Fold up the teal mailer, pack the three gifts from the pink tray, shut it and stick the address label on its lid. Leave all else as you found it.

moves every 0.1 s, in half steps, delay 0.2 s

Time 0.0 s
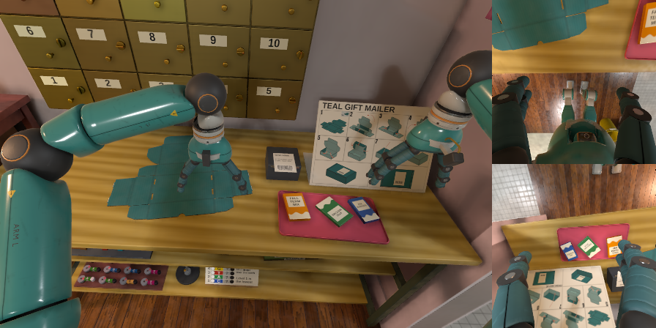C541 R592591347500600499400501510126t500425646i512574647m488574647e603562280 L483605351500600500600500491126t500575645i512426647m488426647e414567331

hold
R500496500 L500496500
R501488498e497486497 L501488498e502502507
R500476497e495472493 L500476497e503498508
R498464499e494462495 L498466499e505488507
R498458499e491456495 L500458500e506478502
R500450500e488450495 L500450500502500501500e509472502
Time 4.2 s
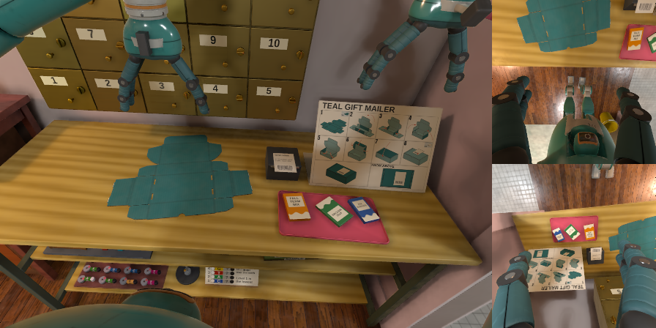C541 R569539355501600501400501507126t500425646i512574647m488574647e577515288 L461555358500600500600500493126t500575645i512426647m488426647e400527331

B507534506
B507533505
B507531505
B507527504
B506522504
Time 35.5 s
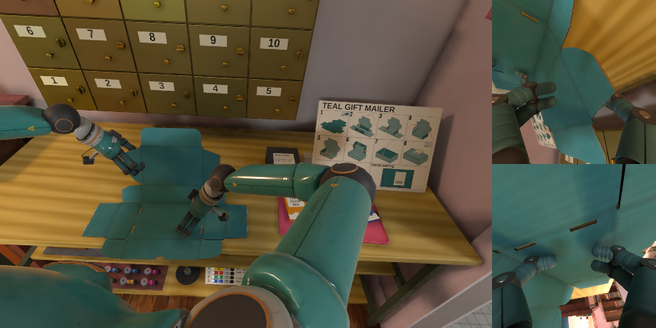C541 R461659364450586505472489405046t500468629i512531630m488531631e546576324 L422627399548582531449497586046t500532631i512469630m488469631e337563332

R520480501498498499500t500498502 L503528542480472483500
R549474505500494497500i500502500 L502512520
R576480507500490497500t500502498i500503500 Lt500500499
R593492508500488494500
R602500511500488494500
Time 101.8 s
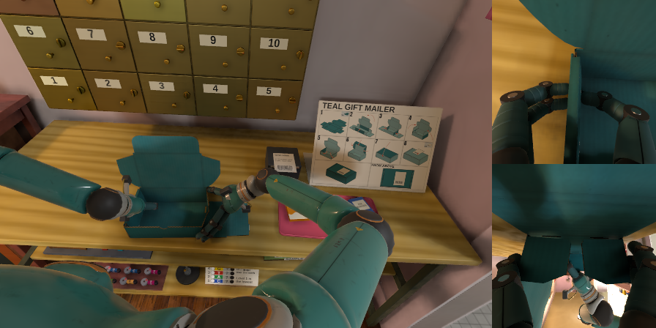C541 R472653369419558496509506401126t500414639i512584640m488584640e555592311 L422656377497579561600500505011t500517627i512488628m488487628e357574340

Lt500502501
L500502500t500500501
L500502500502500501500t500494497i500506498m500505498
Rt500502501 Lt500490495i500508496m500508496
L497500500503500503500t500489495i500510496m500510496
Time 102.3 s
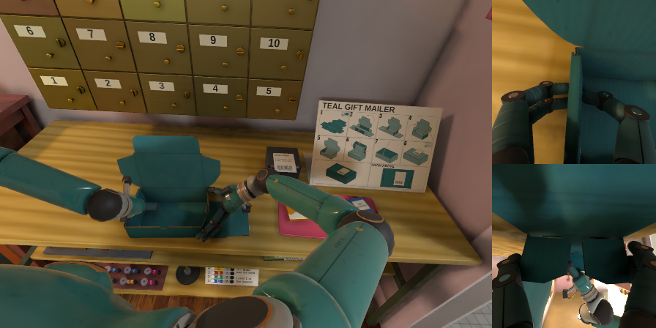C541 R472653369419558497509506401126t500414639i512584640m488584640e555592311 L422657377497579561600500505013t500518629i512488630m488487630e358574340

L497498500505500504500t500491496i500510496m500509496
Rm500499501 Lt500492497m500509497
L499500502504498501500t500491496i500510496
L497500500506498502500t500490495m500510496
Rm500498501 L497500500t500489494i500511494m500510495
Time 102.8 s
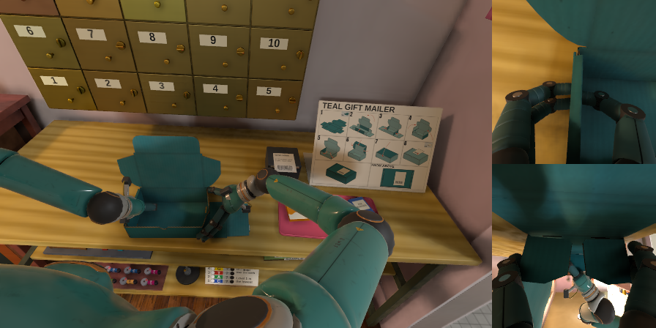C541 R472653369419558496509506401126t500415639i512584640m488585640e555592311 L421657377495577563600502505004t500513628i512491629m488491629e358575340

hold
hold
Rm500498501 L499500502
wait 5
L498498499
Rt500501500
Rm500498501
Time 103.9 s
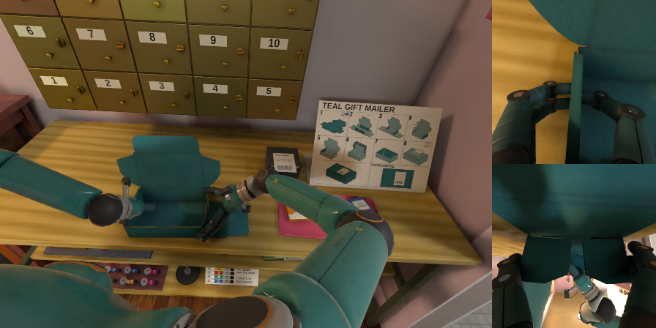C541 R472653369419558496509506401126t500415639i512584640m488584640e555592311 L421656377494576565600503506003t500513629i512492630m488492629e359575340

hold
Rm500498501
L501500498502500501500t500492497i500509495m500508496
Rt500499499m500499501 L501500498503498503500t500494498i500508496m500506497
Rt500502501i500497501m500497501 L500500500505498504500t500495498i500507496
Rt500505503i500495503m500495503 L502500501509498505500t500496499i500506496m500504498
Rt500507504i500494503m500493503 L502500501509498505500t500497499
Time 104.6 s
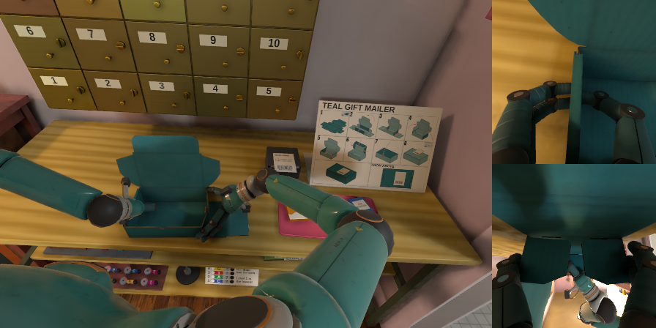C541 R472653369419558496509506401126t500415639i512584640m488584641e555592311 L421656377493575566600503507004t500513629i512492630m488492630e359576341

Ri500495503 L501502498509500505500
Rt500504502 L500504500512500505500t500496498i500506496
Rt500501501i500499501m500497502 L502508501513500503500
Rt500499500i500501500m500498501 L500512500511500502500
Ri500501499m500499501 L500514500511500502500
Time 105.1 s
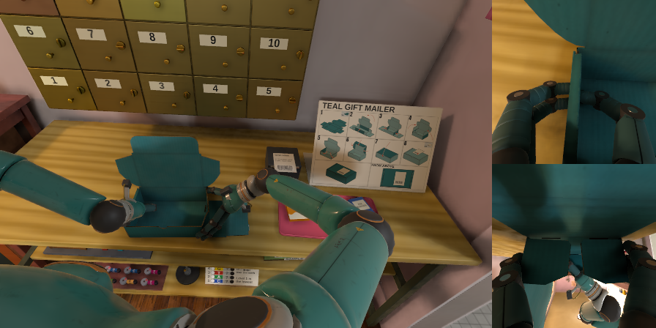C541 R472653369419558496509507401126t500419641i512578644m488581642e555592311 L420655377490570571599507508004t500514629i512492631m488492630e361577341

Rt500499500i500502499 L500516500511500502500
Rt500499500m500499501 Lt500495497i500505498m500504499
Rt500499499i500502499
hold
Rm500499500
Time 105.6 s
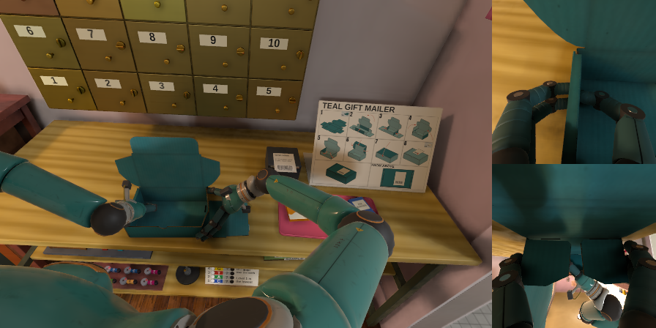C541 R472653368419558496509506401126t500416640i512580643m488582642e555592311 L421655377490569572599507508004t500514629i512492631m488492630e362578341

Rt500503501i500499500m500497501 L500516500514500502500
Rt500506503i500496502m500494502 L499516502517500502500
Rt500507504i500495502m500493503 L498520499519500503500e527514502
Rt500506503 L498526499523500504500e545502509
Ri500496502m500494503 L497528500523502504500e550502509
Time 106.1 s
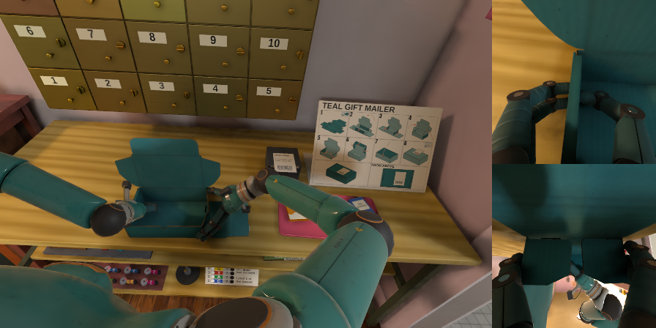C541 R472653368419558496509506401126t500419641i512579643m488580642e554592311 L421655378490567573599506508004t500514629i512491631m488492630e362578341

Ri500495503 L494528500523502504500e544510506
Ri500493503m500494503 L492526501e530518502
Rt500503501i500492503m500493503 L492522501516504500500m500506497e514520499
Rt500503502i500492503m500492504 Lt500498499
hold
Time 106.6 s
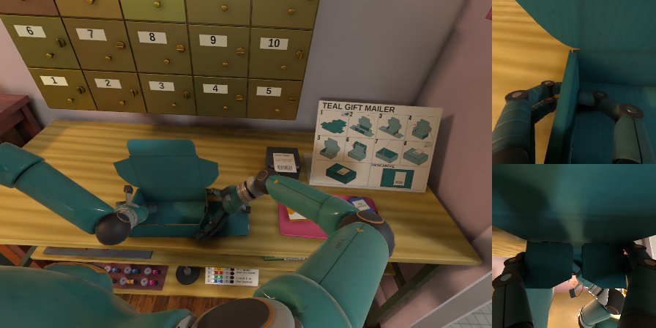C541 R472653368419558496509506401126t500423643i512578644m488579643e555592311 L421656378487561578599508511005t500511628i512489633m488489631e371574343

hold
hold
R501500508500506500500t500503501i500495502m500494502 L493520499510506498500i500506497m500505498
R501500511500510500500t500501501i500498501m500498501 L493518499507506498500t500499500i500502499m500502499
R501502511502508501500t500499499i500501499m500501499 L496514499505508497500t500501500i500499500m500499500
R498502509t500496498i500502499m500502499 L496512499501508496500t500503500i500498500m500498500
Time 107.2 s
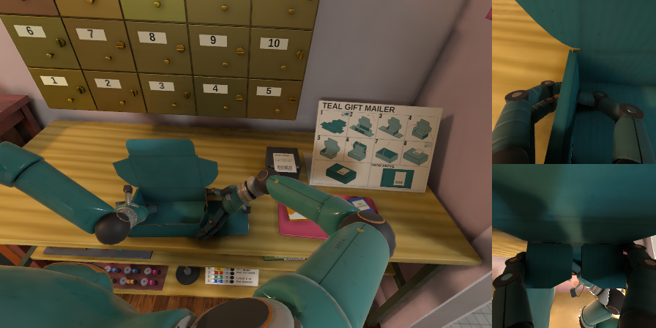C541 R472653368419558497507505400126t500423644i512578644m488579644e555592311 L421656378487562578599507511005t500511628i512488633m488489631e371573344

Rt500495497i500503498m500502498 L496508499497506495500t500504500i500498499m500498499
R500500503501502498500t500494497i500503498m500503498 L496504499495506493500t500505500i500497499m500497499
R506498502t500491494i500509494m500507495 L497500497494506492500t500504501i500496498m500495500
R513494500i500510493m500507495 L498496499492506493500i500497498m500496500
R530488499m500504498 L500494500491504495500t500502501i500499498m500497499
